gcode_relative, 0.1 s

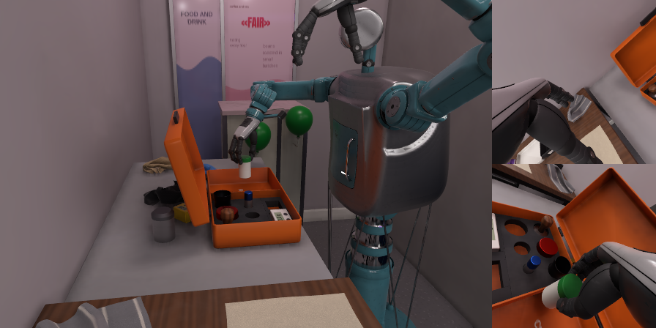R 458 -61 971, 0 0 -100, 81 59 0, 37, tips 15 21 124, 21 73 125, 4 74 125. L 373 428 1315, 0 0 -100, -100 0 0, 96, tips 15 12 123, 21 -106 124, 4 -106 125. Base. Camera 626 1099 1340, -14 -94 -31, -99 15 0

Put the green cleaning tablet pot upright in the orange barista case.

T1 G91 G1 X0.3 Y21.4 Z0.3 A0.2 B-0.1 C1.2 S22.9
